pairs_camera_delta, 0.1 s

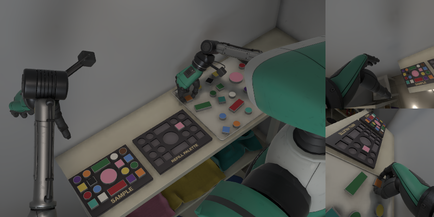R 98 -42 1431, 7 63 77, -89 39 -24, 12, tips 15 27 124, 16 66 125, 7 43 69, -10 40 61, -21 40 55. L -249 26 820, 7 64 77, 74 48 -47, 96, tips 15 12 123, 21 -106 124, 4 -106 125, -13 -107 122, -28 -104 102. Base. Camera 1096, -7 -64 -77

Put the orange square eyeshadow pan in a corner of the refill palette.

R: position x=-2 y=-4 z=-5 grip=-12 thumb thumb_x=+0 thumb_y=+3 thumb_z=-1 index index_x=+0 index_y=-3 index_z=-1 middle middle_x=+0 middle_y=+0 middle_z=-2 ring ring_x=+0 ring_y=+1 ring_z=-2 little little_x=+0 little_y=+1 little_z=-2 | L: position x=+0 y=+0 z=+0 | base forward=+0 left=+0 turn_left=+0.0
